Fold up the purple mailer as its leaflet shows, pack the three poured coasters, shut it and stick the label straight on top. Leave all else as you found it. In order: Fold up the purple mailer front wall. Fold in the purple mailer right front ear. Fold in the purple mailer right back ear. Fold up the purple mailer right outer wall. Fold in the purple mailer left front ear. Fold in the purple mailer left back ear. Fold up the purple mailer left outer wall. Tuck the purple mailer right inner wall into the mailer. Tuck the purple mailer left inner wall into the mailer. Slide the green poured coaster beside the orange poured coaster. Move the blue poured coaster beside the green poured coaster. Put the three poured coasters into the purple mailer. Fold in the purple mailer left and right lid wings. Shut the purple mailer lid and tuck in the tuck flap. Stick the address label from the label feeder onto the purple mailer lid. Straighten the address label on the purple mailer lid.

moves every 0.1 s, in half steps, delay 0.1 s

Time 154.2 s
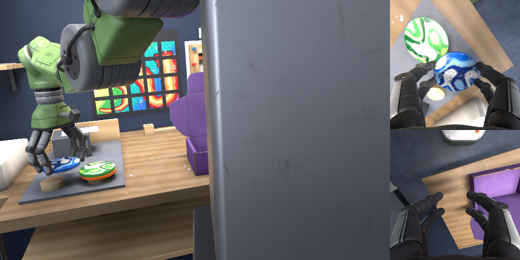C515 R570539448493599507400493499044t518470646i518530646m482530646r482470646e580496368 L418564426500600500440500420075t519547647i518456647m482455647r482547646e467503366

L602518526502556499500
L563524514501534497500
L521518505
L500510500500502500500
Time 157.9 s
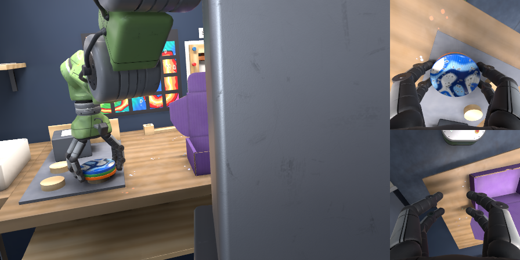C515 R570539447493599507400493499044t518470646i518530646m482530646r482470646e580496368 L432573430500600500421500439078t519546647i518452647m482452647r482548647e472506364

Lt500501500i500509500m500511500r500489500
Lt500492500i500519498m500521498r500479498
L501496497t500485499i500527496m500528496r500471496
L501484497r500470496
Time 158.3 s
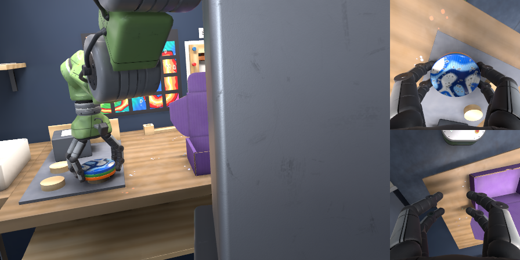C515 R570539447493599507400493499044t518470646i518530646m482530646r482470646e580496368 L432573430500600500421500439075t519547647i518456647m482455647r482548646e472506364

L502468499500502500500
L503434501500508500500m500525497
L512410501500516500500
L542418508500522500500
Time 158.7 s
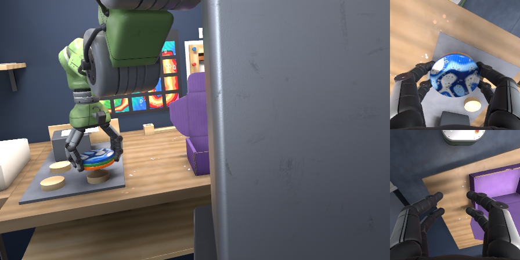C515 R570539448493599507400493499044t518470646i518530646m482530646r482470646e580496368 L433561430500600500418500443074t519547647i518457646m482455646r482548646e472503363

L577440516500524500500
L597468521498524501500
L605488524500522500500
L607500523499520498500
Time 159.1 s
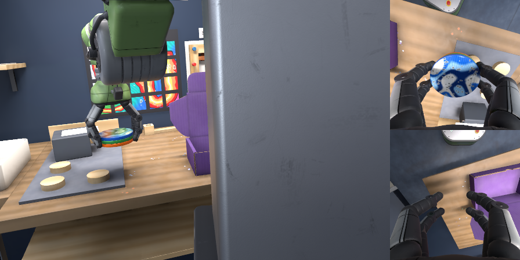C515 R570539447493599507400493499044t518470646i518530646m482530646r482470646e580496368 L451553435499600500409499458074t519547647i518457646m482455646r482548646e477500362

L607502523499520498500
L607502523499522498500
L607500523501520497500
L607500523501520497500
